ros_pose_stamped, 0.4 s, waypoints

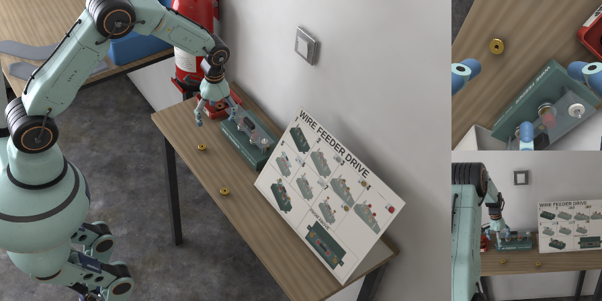R 514 -12 125, 1 0 -100, 98 21 1, 98, tips 0 -61 147, 48 28 147, -46 27 147. Base. Camera -75 -1178 1361, 32 60 -73, 88 -47 1
pose: {position: {x: 0.5142, y: -0.0119, z: 0.1247}, orientation: {x: 0.629, y: 0.777, z: 0.001, w: 0.003}}
gripper: {position: 0.0977}
thumb: {thumb_x: 0.0000, thumb_y: -0.0614, thumb_z: 0.1471}
index: {index_x: 0.0482, index_y: 0.0280, index_z: 0.1469}
middle: {middle_x: -0.0464, middle_y: 0.0266, middle_z: 0.1468}
base: {forward: 0.0000, left: 0.0000, turn_left: 0.000}

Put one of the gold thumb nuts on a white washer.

pose: {position: {x: 0.4766, y: -0.0219, z: 0.1103}, orientation: {x: 0.428, y: 0.904, z: -0.002, w: 0.001}}
gripper: {position: 0.0659}
thumb: {thumb_x: 0.0000, thumb_y: -0.0479, thumb_z: 0.1471}
index: {index_x: 0.0321, index_y: 0.0182, index_z: 0.1470}
middle: {middle_x: -0.0295, middle_y: 0.0171, middle_z: 0.1468}
